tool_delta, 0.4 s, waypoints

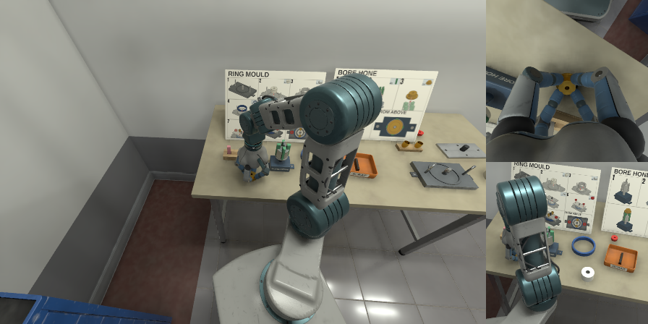R 34 634 471, 0 100 -1, -93 0 37, 25, tips 0 -22 155, 22 0 156, 0 22 156, -22 0 155. Camera 653, 0 77 64, 100 0 0

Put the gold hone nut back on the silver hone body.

R499500443500500500486t500510495i482500491m500480489r517500491
